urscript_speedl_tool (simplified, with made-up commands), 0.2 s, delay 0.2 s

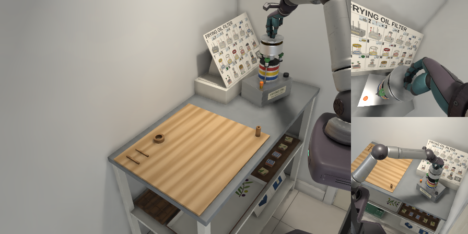R 425 555 1393, -1 100 3, -17 -3 98, 15, tips 14 31 124, 23 59 125, 6 62 125, -10 43 56, -22 42 51. Base. Camera 1769, -5 59 81, 100 8 0

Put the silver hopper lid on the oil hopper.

speedl(in_tool([0.005, -0.002, 0.027, 0.00, 0.00, 0.00]), a=5)
rq_move(255)
set_thumb([0.000, 0.000, 0.000])
set_index([0.000, 0.000, 0.000])
set_middle([0.000, 0.000, 0.000])
set_ring([0.000, 0.000, 0.000])
set_little([0.000, 0.000, 0.000])
set_base([0.000, 0.000, 0.00])
